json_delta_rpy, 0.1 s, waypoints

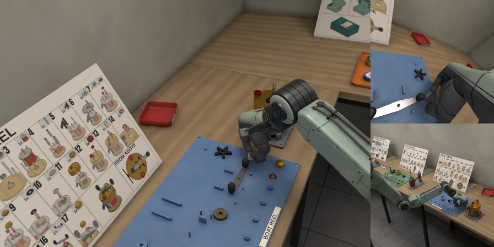R 734 45 16, 0 0 -100, 98 -21 0, 0, tips 22 40 128, 25 66 131, 8 53 80, -13 49 72. Base. Camera 185 474 635, 73 -33 -60, -47 -88 -8

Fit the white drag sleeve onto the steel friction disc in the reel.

{"arm": {"position": {"x": 0.6, "y": -1.5, "z": 46.3}, "thumb": {"thumb_x": 0.6, "thumb_y": 3.8, "thumb_z": -1.5}, "index": {"index_x": 0.6, "index_y": -3.6, "index_z": -1.7}, "middle": {"middle_x": 0.0, "middle_y": 1.0, "middle_z": -2.1}, "ring": {"ring_x": 0.0, "ring_y": 1.5, "ring_z": -2.7}}, "base": {"forward": 0.2, "left": 0.0, "turn_left": 0.0}}
